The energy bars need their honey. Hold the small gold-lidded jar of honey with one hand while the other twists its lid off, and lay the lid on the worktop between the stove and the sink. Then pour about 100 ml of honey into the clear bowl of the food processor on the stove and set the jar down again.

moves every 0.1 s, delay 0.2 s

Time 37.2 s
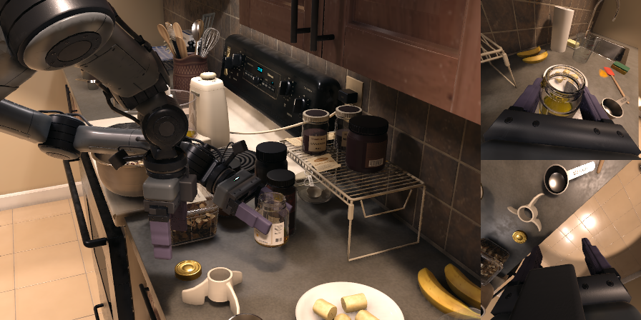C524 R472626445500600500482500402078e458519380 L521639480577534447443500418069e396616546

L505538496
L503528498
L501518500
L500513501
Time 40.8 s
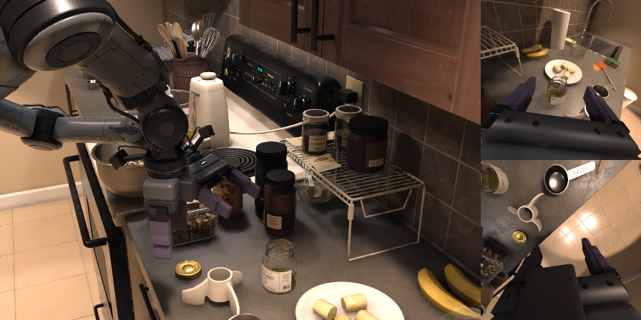C524 R472626445500600500482500402078e458519380 L503632492577534446443500418092e381616559

hold
hold
hold
hold
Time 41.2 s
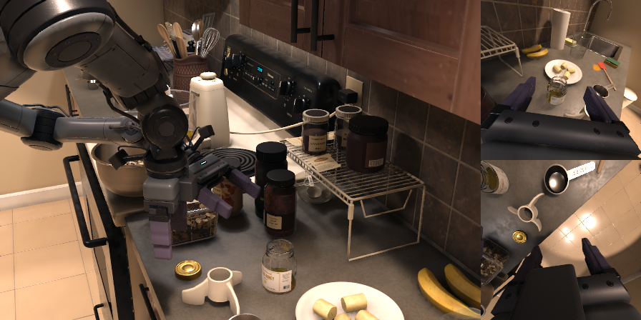C524 R472626445500600500482500402078e458519380 L503632492577534446443500418092e381616559

hold
hold
hold
hold
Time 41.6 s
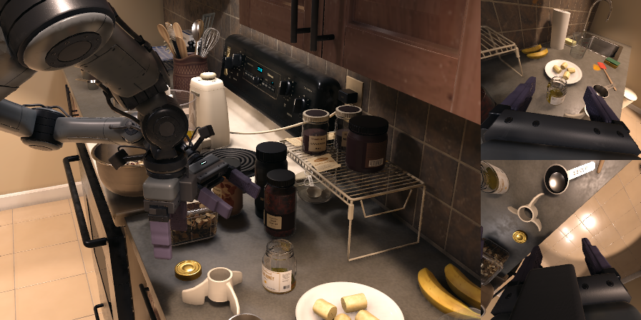C524 R472626445500600500482500402078e458519380 L503632492577534446443500418092e381616559

hold
hold
hold
hold
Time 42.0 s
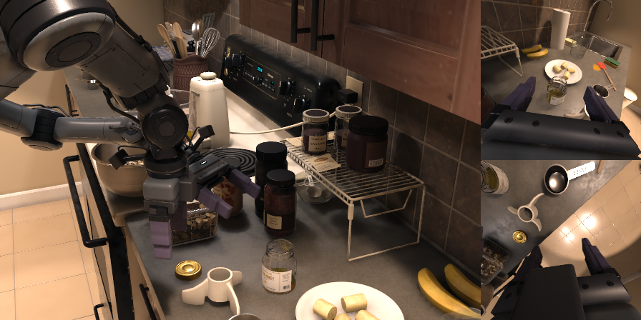C524 R472626445500600500482500402078e458519380 L503632492577534446443500418092e381616559

hold
hold
hold
hold
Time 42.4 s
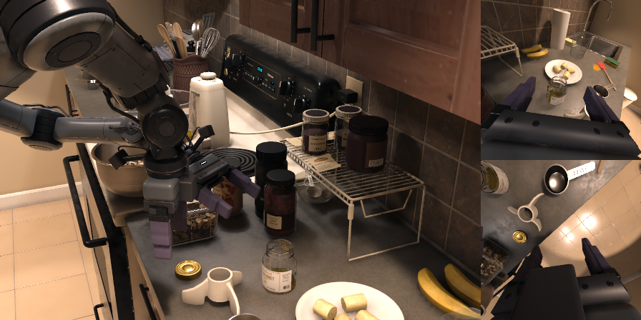C524 R472626445500600500482500402078e458519380 L503632492577534446443500418092e381616559

done
